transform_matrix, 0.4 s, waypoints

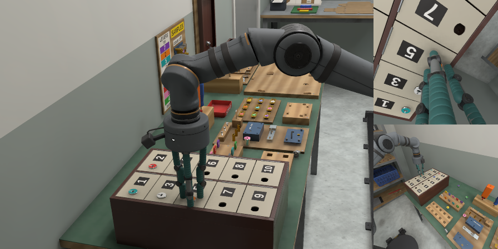R 637 234 149, 0 1 -100, -96 29 0, 32. Base. Camera 315 1107 755, 31 -85 -41, -95 -32 -6
matrix: -0.288 -0.958 -0.003 0.637 -0.957 0.288 0.007 0.234 -0.006 0.005 -1.000 0.149; gripper: 0.032
base: 0.000 0.000 0.000

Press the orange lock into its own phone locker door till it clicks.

matrix: -0.288 -0.958 -0.003 0.637 -0.957 0.288 0.009 0.234 -0.007 0.005 -1.000 0.156; gripper: 0.008
